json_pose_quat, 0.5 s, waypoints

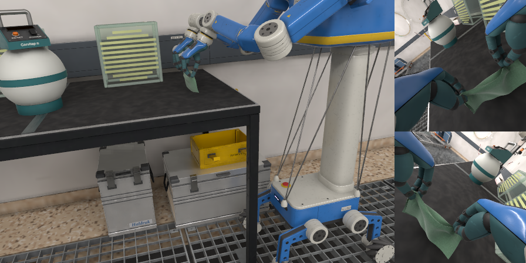R 546 -270 926, -8 12 -99, 100 5 -7, 0, tips 16 47 121, 22 54 124, 4 54 124. L 541 -134 926, -7 -13 -99, -100 -1 8, 0, tips 17 -44 122, 23 -57 125, 4 -51 123. Base. Camera 818 1095 1172, -21 -90 -37, -97 25 -6
{"right": {"position": [0.546, -0.270, 0.926], "rotation": [0.072, -0.688, -0.722, -0.017], "gripper": 0.000, "thumb": [0.016, 0.047, 0.121], "index": [0.022, 0.054, 0.124], "middle": [0.004, 0.054, 0.124]}, "left": {"position": [0.541, -0.134, 0.926], "rotation": [0.073, 0.711, -0.699, 0.019], "gripper": 0.000, "thumb": [0.017, -0.044, 0.122], "index": [0.023, -0.057, 0.125], "middle": [0.004, -0.051, 0.123]}, "base": [0.000, 0.000, 0.000]}

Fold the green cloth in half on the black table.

{"right": {"position": [0.571, -0.269, 0.875], "rotation": [0.134, -0.686, -0.714, 0.045], "thumb": [0.019, 0.064, 0.113], "index": [0.020, 0.041, 0.118], "middle": [0.005, 0.048, 0.121]}, "left": {"position": [0.567, -0.134, 0.875], "rotation": [0.136, 0.710, -0.689, -0.044], "thumb": [0.018, -0.064, 0.113], "index": [0.020, -0.040, 0.118], "middle": [0.004, -0.048, 0.121]}}
